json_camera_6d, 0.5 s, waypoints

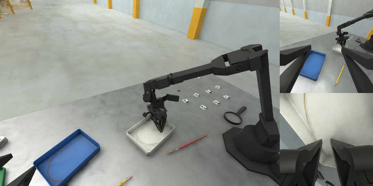R 93 160 609, 27 94 20, -24 -13 96, 18. L -232 140 258, 36 -37 86, 93 19 -31, 66. Camera 511, 5 -80 -60
{"right": {"position": [0.093, 0.160, 0.609], "rotation": [-0.935, 0.302, -0.187, -0.236, -0.134, 0.962], "gripper": 0.018}, "left": {"position": [-0.232, 0.140, 0.258], "rotation": [0.050, -0.908, -0.415, 0.933, 0.191, -0.305], "gripper": 0.066}}

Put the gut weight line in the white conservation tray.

{"right": {"position": [0.087, 0.107, 0.568], "rotation": [-0.935, 0.302, -0.187, -0.236, -0.134, 0.962], "gripper": 0.021}, "left": {"position": [-0.231, 0.140, 0.258], "rotation": [0.055, -0.908, -0.415, 0.932, 0.196, -0.305], "gripper": 0.066}}
